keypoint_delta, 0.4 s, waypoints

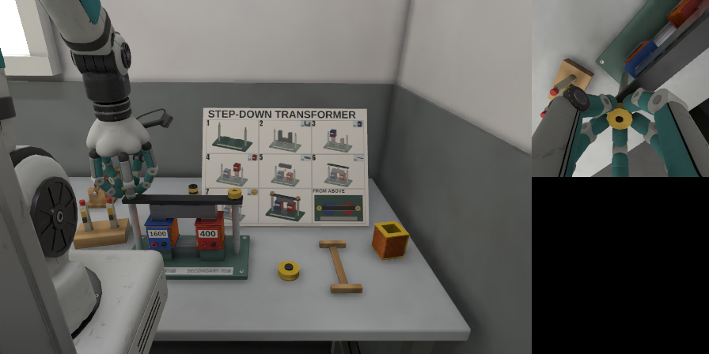R -267 313 598, -2 100 8, -17 7 -98, 22, tips 0 -20 145, 18 -6 146, 11 15 145, -11 15 146, -18 -6 145. Base. Camera 486, 0 43 90, 100 -1 0

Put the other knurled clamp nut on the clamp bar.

R499504507501504471505498500t500511494i483503490m493490494r508486492l517506490 B500500500
